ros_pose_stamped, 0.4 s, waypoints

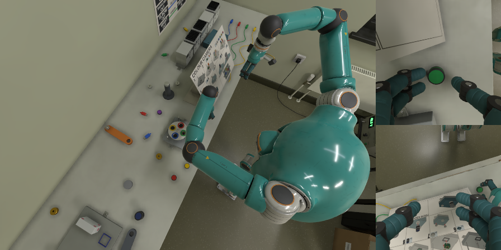R 408 -201 309, -1 0 -100, 0 100 0, 50, tips 0 -34 146, 12 33 147, -12 33 147. L 484 -4 40, 0 0 -100, -100 1 0, 36, tips 0 27 145, 12 -26 146, -12 -26 146. Base. Camera 277 417 969, 24 -30 -92, -76 -65 2
right_pose: {position: {x: 0.4083, y: -0.2011, z: 0.3094}, orientation: {x: 0.000, y: -1.000, z: 0.000, w: 0.004}}
right_gripper: {position: 0.0499}
right_thumb: {thumb_x: 0.0000, thumb_y: -0.0342, thumb_z: 0.1456}
right_index: {index_x: 0.0115, index_y: 0.0328, index_z: 0.1468}
right_middle: {middle_x: -0.0115, middle_y: 0.0328, middle_z: 0.1468}
left_pose: {position: {x: 0.4843, y: -0.0045, z: 0.0400}, orientation: {x: 0.703, y: -0.712, z: -0.001, w: 0.001}}
left_gripper: {position: 0.0360}
left_thumb: {thumb_x: 0.0000, thumb_y: 0.0272, thumb_z: 0.1452}
left_index: {index_x: 0.0115, index_y: -0.0258, index_z: 0.1462}
left_middle: {middle_x: -0.0115, middle_y: -0.0260, middle_z: 0.1464}
base: {forward: 0.0000, left: 0.0000, turn_left: 0.000}

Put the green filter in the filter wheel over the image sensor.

right_pose: {position: {x: 0.4083, y: -0.2011, z: 0.3095}, orientation: {x: 0.000, y: -1.000, z: 0.000, w: 0.004}}
right_gripper: {position: 0.0503}
right_thumb: {thumb_x: 0.0000, thumb_y: -0.0342, thumb_z: 0.1457}
right_index: {index_x: 0.0115, index_y: 0.0331, index_z: 0.1469}
right_middle: {middle_x: -0.0115, middle_y: 0.0331, middle_z: 0.1469}
left_pose: {position: {x: 0.4863, y: -0.0020, z: 0.0209}, orientation: {x: 0.703, y: -0.712, z: -0.002, w: 0.002}}
left_thumb: {thumb_x: 0.0000, thumb_y: 0.0271, thumb_z: 0.1451}
left_index: {index_x: 0.0115, index_y: -0.0260, index_z: 0.1462}
left_middle: {middle_x: -0.0115, middle_y: -0.0262, middle_z: 0.1463}
base: {forward: 0.0002, left: 0.0001, turn_left: 0.000}
